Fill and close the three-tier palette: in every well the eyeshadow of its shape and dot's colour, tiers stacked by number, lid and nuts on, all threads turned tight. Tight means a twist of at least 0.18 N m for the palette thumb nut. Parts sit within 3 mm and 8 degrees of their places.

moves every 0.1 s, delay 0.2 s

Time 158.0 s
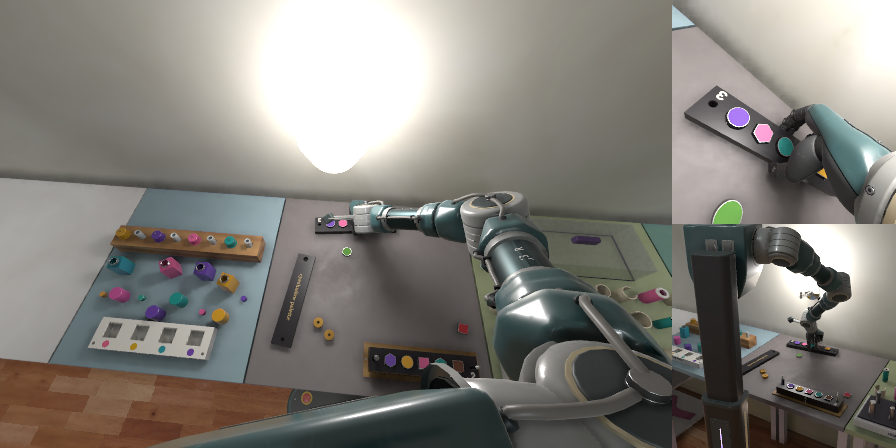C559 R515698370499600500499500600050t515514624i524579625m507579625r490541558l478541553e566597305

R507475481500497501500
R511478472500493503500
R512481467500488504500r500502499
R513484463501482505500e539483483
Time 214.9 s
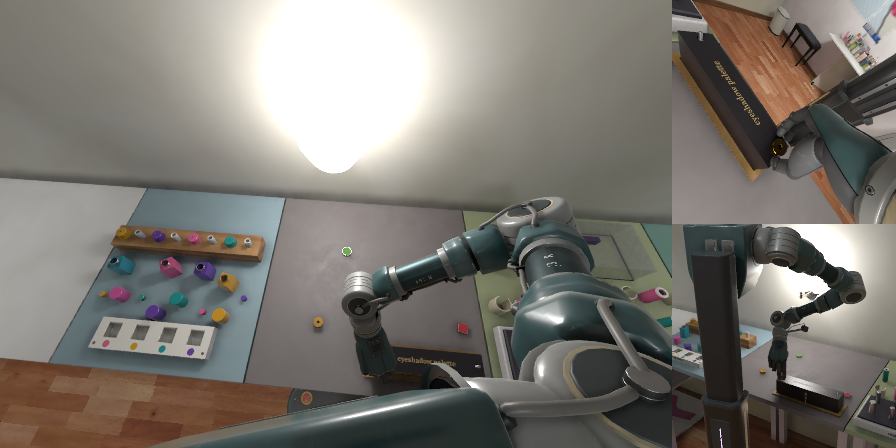C559 R524684266499600500553500415033t515523624i524570625m506570625r491540565l478540557e574596303

R499500499501451500500
R498500499501458500500t500501500e461502511
R499500499501467499500t500506500i500495500m500494500
R499500499500476499500t500511500i500490500m500490500
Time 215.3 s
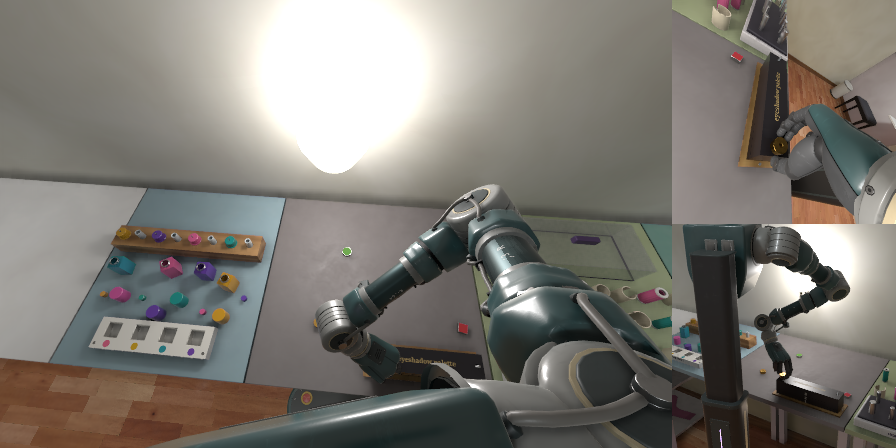C559 R524684266499600500595501469032t515523624i524570625m506570625r491540566l479539560e558598308

R499500499500490500500t500504499i500499500m500498499r500500499
R499500499500505500500t501508498i499497499m500498498r500500497l500500498
R499500499500519500500t501511496i499495498m500496497
R499500498500530500500r500500497l501500497
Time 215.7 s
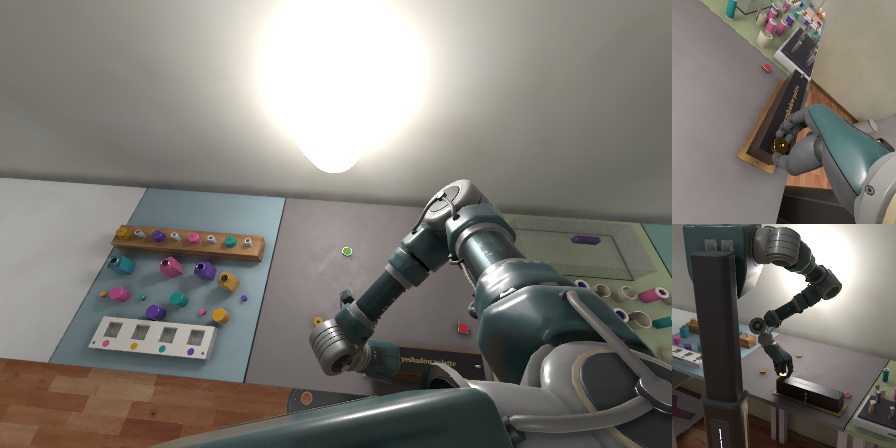C559 R524684266499600500599501489022t515529624i524567626m506566625r491540566l479539560e552597310

R500500498500539500500t501511497i499493498m500494499r499500497
R500500498500547500500t501506499i499495499m500497500l501501497
R500500498500552500500t502507499i499495499r500500497
R500500498500554500500t502509498i499495499m500497499r500500497l500500498e547493481
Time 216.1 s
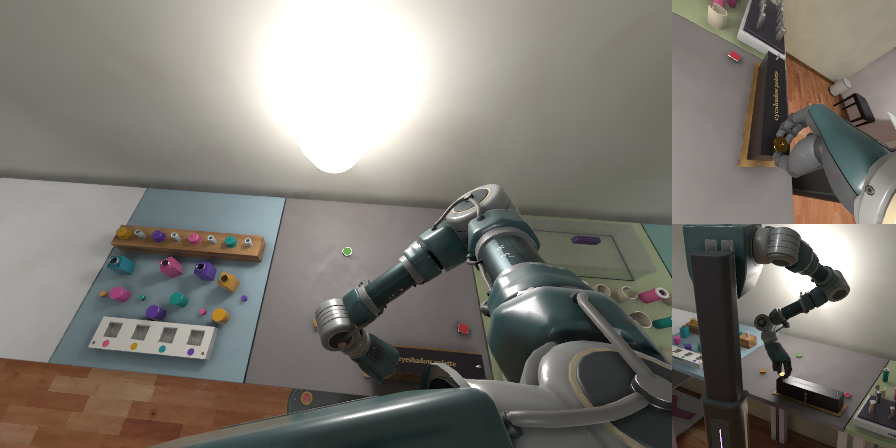C559 R524684266499600500579500439019t514530624i524566625m506564624r490540562l479540556e566597306

R500500498500553500500t503512497i499495499l500500498
R500500497500553500500r500501497l500500498
R500500497500554500500t503514496i499494499m500496499l500501498
R500500496500554500500l500501498
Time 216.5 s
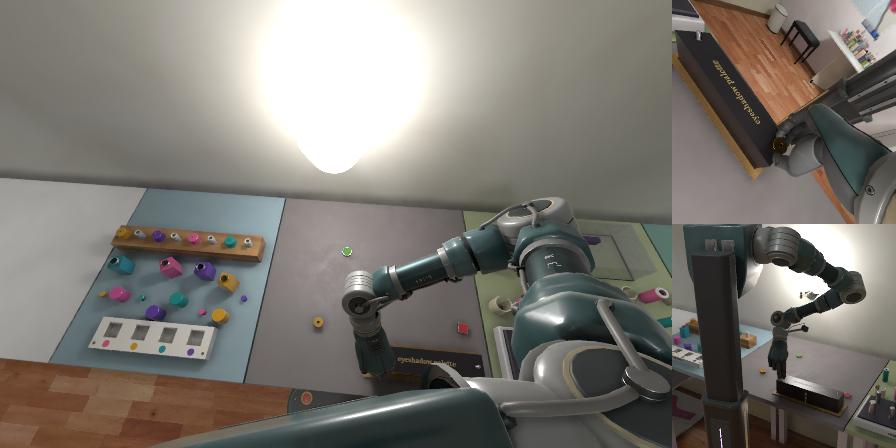C559 R524684267500600500516500401019t514529624i523565625m506563624r490540559l479540553e584595297

R500500496500553500500r499501499e540486468
R499500496500553500500l500501499
R499500496500549500500r500501499
R499500496500543500500r500501499
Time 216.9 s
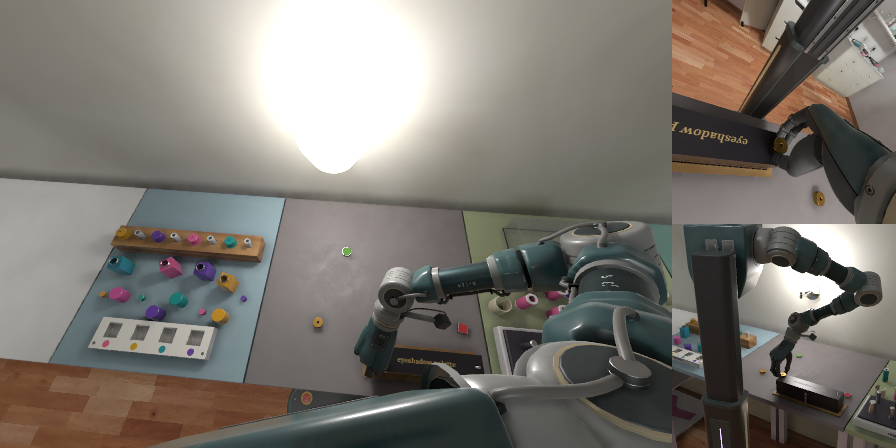C559 R524684267500600500444500417019t514530624i523564625m506563625r490541557l478541552e600590284

R499500496500534501500t502506498i500497499m500498499
R498500496500525501500t500499500i500501500m500501500r500499501
R498500496500515500500r500499501
R498500496500507500500t501499500i500502500m500502500
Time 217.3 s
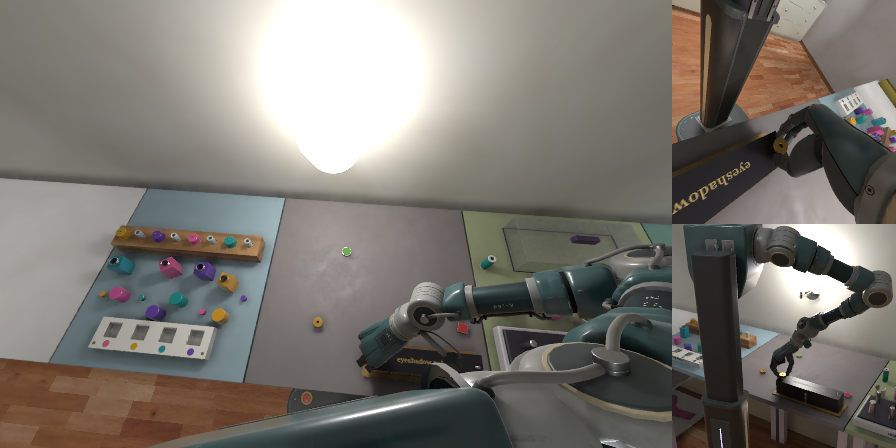C559 R524684267500600500411500455020t513528624i524564625m506563625r490542556l478542551e608587274

Rt502499500i500503500m500503500
Rt502498500i500504500m500504500
Rt503497500i500504500m500505500r500500503l500498503
Rt504497500i500503500m500504500r500499504l500499503
